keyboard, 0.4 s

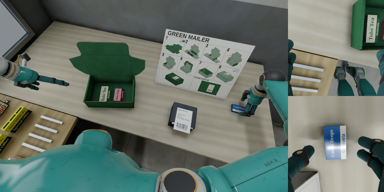R 531 652 290, 17 98 -4, -28 1 -96, 69, tips 0 -44 146, 12 42 147, -12 42 147. L -405 506 322, 19 95 27, 98 -18 -4, 126, tips 0 75 145, 12 -74 147, -12 -74 147. Base. Camera 706, 1 88 47, 100 -1 0

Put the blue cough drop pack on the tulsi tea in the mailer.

R> d1 f35 w2 e1
